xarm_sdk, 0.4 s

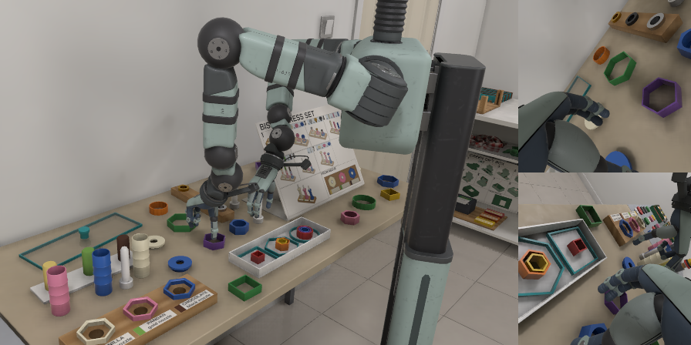R 316 -36 82, 3 0 -100, 36 93 1, 56, tips 12 5 105, 20 73 105, 5 74 105, -8 34 55. L 426 131 90, -1 0 -100, -82 57 1, 66, tips 13 0 105, 20 -79 105, 5 -79 105, -8 -34 55. Base. Camera 106 1165 681, 17 -91 -38, -98 -20 5
right.set_servo_cartesian([315.8, -35.8, 81.7, 179.3, 1.3, 158.8])
right.set_gripper_position(592)
right.move_thumb(12.4, 4.6, 104.8)
right.move_index(19.8, 73.1, 105.4)
right.move_middle(5.0, 73.5, 105.5)
right.move_ring(-8.4, 34.0, 55.2)
left.set_servo_cartesian([426.4, 131.4, 89.9, 179.6, -0.4, -125.0])
left.set_gripper_position(698)
left.move_thumb(12.5, -0.1, 104.8)
left.move_index(19.7, -78.9, 105.4)
left.move_middle(5.1, -78.9, 105.4)
left.move_ring(-8.3, -33.9, 55.2)
base.move(0.0, 0.0, 0.0)

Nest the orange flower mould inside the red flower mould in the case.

right.set_servo_cartesian([394.7, -20.8, 81.5, 179.7, 0.7, 141.4])
right.set_gripper_position(594)
right.move_thumb(12.3, 4.3, 104.8)
right.move_index(19.8, 72.6, 105.4)
right.move_middle(4.9, 73.7, 105.5)
right.move_ring(-8.4, 34.0, 55.3)
left.set_servo_cartesian([426.4, 131.5, 90.0, 179.7, -0.4, -125.0])
left.set_gripper_position(695)
left.move_thumb(12.6, 0.0, 104.8)
left.move_index(19.5, -79.1, 105.3)
left.move_middle(5.0, -79.1, 105.4)
left.move_ring(-8.3, -33.7, 55.4)
